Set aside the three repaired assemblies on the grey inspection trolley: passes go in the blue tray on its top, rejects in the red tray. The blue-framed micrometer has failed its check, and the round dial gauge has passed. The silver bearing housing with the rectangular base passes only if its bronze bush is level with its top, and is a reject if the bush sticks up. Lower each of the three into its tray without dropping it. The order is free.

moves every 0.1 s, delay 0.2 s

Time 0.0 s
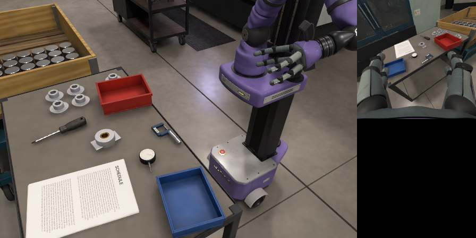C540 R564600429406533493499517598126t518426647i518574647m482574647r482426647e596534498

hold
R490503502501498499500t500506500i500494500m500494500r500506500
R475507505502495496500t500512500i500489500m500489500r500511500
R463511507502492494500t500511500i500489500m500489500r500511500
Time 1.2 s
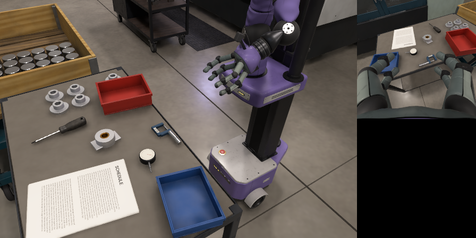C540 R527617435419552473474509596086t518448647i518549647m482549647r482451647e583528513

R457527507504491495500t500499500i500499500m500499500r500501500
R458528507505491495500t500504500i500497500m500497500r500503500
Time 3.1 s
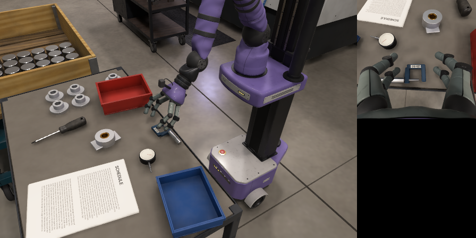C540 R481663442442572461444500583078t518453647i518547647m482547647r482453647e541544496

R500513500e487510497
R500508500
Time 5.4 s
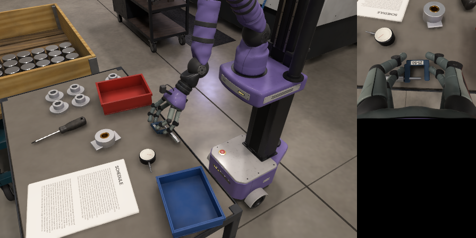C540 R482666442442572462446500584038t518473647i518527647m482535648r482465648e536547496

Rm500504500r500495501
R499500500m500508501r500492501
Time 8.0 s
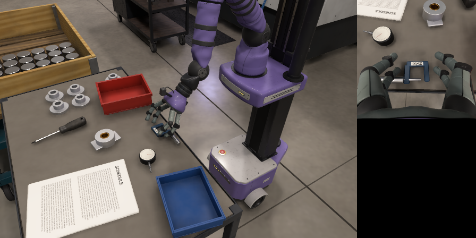C540 R481670441441572463447500585078t518453647i518547647m482547647r482453647e535549494

hold
Rt500505500i500495500m500495500r500506500
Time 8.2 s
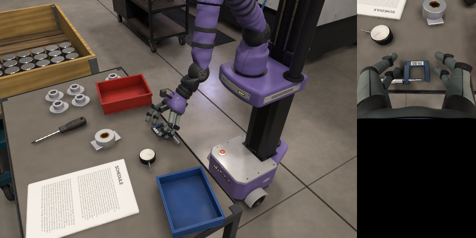C540 R481671441441572463447500585078t518453647i518547647m482547647r482454647e535549493

Rt500511500i500489500m500489500r500511500
Rt500511500i500488500m500488500r500512500
Rt500511500i500488500m500488500r500512500
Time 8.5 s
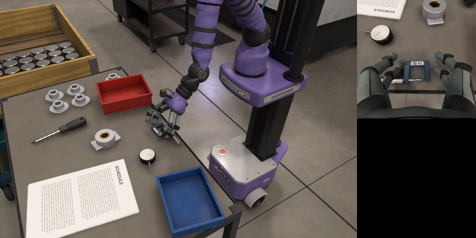C540 R481671441441572463447500585077t518453647i518546647m482547647r482454647e535549493

Rt500511500i500489500m500488500r500512500
Rt500505499i500492499m500492499r500508499
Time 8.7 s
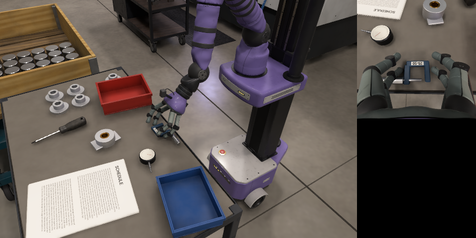C540 R481671441441572463447500585061t518462647i518538647m482540647r482461647e535549493

Rt500511497i500483495m500479495r500521495
Rt500517493i500473489m500466489r500533489
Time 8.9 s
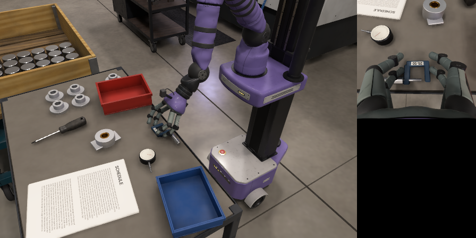C540 R481671441441572463447500585049t518468647i518532647m482537647r482463647e535549493

Rt500518494i500474490m500464488r500536488
Rt500509497i500486495m500467490r500533490
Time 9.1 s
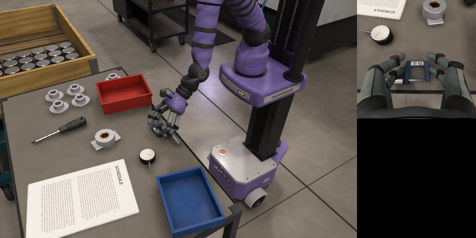C540 R481671441441572463447500585038t518472646i518526646m482536647r482464647e535549493

Rt500497502i500503503m500473493r500527493
Rt500485506i500524509m500490500r500509500
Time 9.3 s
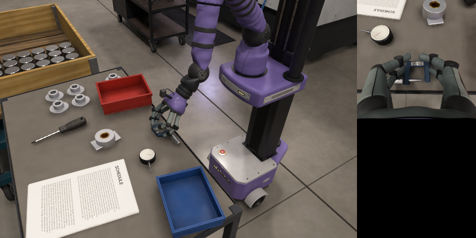C540 R481671441441572463447500585007t518485641i518508639m482536646r482465646e535549493

Rm500489500r500511500
Ri500517505m500487500r500512500
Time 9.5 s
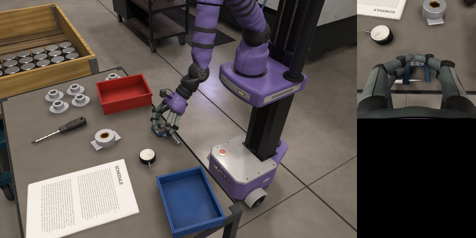C540 R481671441441572463447500585002t518487641i518504638m482536646r482465646e535549493

Rm500485499r500514499
Rm500483498r500516498
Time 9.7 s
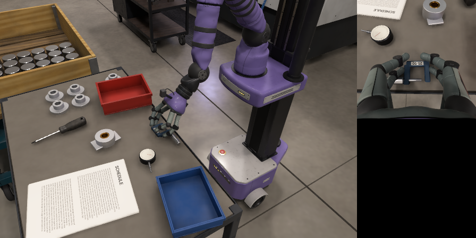C540 R481671441441572463447500585029t518476646i518520645m482536647r482464647e535549493

Rm500482497r500518498
R500499500m500480496r500519497
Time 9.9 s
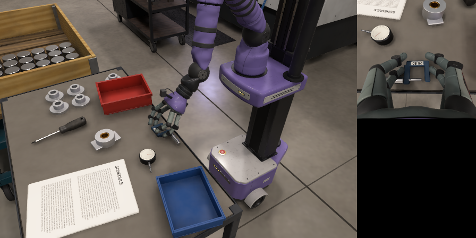C540 R482670441441572463447500585038t518473646i518527646m482536648r482464648e535549493

R500495501m500479496r500521497
R499489501m500477495r500522496
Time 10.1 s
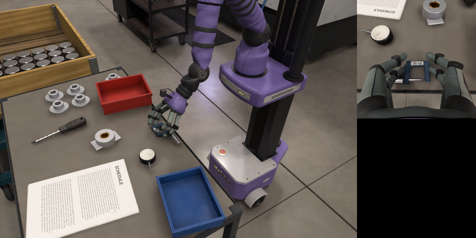C540 R482670441441572463447500585038t518473646i518527646m482536648r482464648e535549493

R499484501m500476494r500524495
R498479502499502500500m500474494r500525494
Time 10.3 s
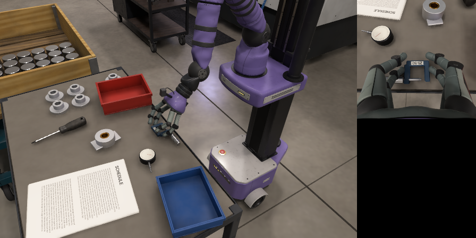C540 R481669442441572464447500585038t518473646i518527646m482536648r482464648e535549494

R497476505499503500500m500473493r500527493
R497480504500503500500m500472493r500528493
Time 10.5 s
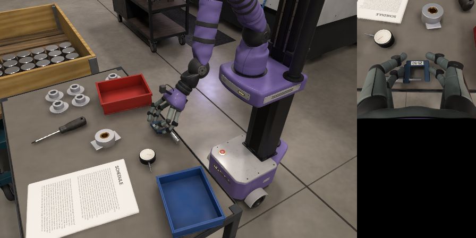C540 R481666442440572464447500585038t518473646i518527646m482536648r482464648e538547495

R499490502m500470492r500529492
Rm500469491r500531491
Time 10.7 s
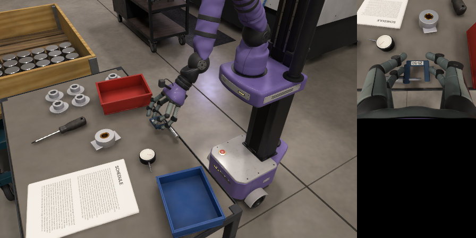C540 R480660443439571465450500586038t518473646i518527646m482536648r482464648e541543497

Rm500468490r500532490
Rm500466490r500533489
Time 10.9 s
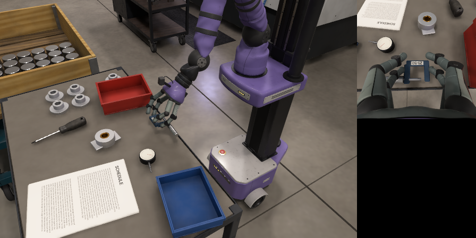C540 R480659443439572466450500587038t518473646i518527646m482535648r482464648e543542497

Rm500465489r500534488
R497490505500502500500m500464488r500536488
R492475512500506500500m500463487r500537487
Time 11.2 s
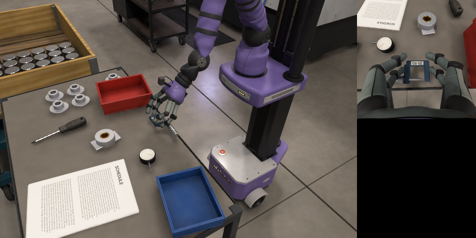C540 R480659443439572466451500587038t518473646i518527646m482535648r482465648e543542497

R487469519500512500500m500462487r500538486
R482475525500516500500m500460486r500539485
